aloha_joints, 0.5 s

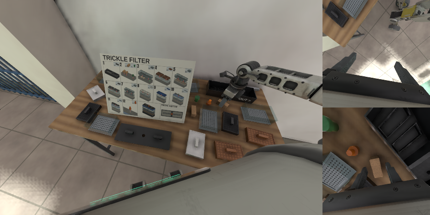R joints 35 73 -52 89 -104 74 -16, 391 -460 34, 0 0 -100, 48 -88 0, 52. L joints 54 107 -39 130 -72 96 -61, 260 390 282, 0 0 -100, -100 0 0, 110. Torso joints 427. Base. Head -15 54. Camera 111 -19 511, 57 -15 -81, -26 -97 0
[0.941, 1.865, -0.683, 2.273, -1.262, 1.667, -1.065, 1.00, 0.604, 1.281, -0.905, 1.557, -1.810, 1.294, -0.276, 0.47, 0.427, 0.000, 0.000, 0.000, -0.258, 0.945]

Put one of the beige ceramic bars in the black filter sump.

[0.941, 1.865, -0.683, 2.273, -1.262, 1.667, -1.065, 1.00, 0.592, 1.268, -0.911, 1.540, -1.821, 1.271, -0.281, 0.47, 0.428, 0.000, 0.000, 0.000, -0.258, 0.945]
